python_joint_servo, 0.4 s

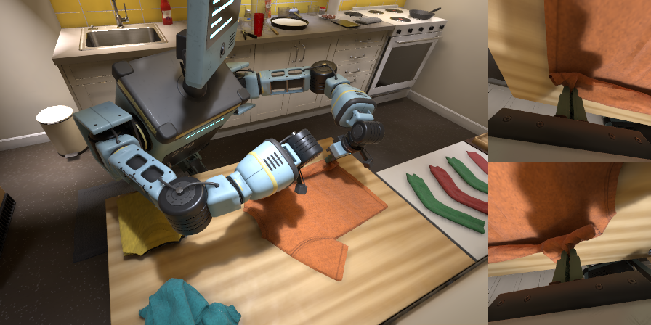R joints 128 5 -82 82 -64 96 -84, 433 62 85, -40 11 -91, -27 -96 0, 4. L joints 142 44 -111 86 111 -106 19, 506 327 44, -42 15 -90, -35 -94 0, 3. Torso joints 272. Base. Camera 707 -412 648, -47 56 -68, 74 67 4
right.servo_j([2.234, 0.086, -1.431, 1.429, -1.114, 1.683, -1.458])
right.gripper.move(0.004)
left.servo_j([2.470, 0.770, -1.939, 1.502, 1.936, -1.856, 0.329])
left.gripper.move(0.003)
torso.move(0.272)
base.move(0.000, 0.000, 0.000)

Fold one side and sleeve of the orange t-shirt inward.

right.servo_j([2.183, 0.056, -1.444, 1.273, -1.117, 1.761, -1.667])
right.gripper.move(0.001)
left.servo_j([2.435, 0.698, -1.948, 1.398, 1.948, -1.899, 0.293])
left.gripper.move(0.001)
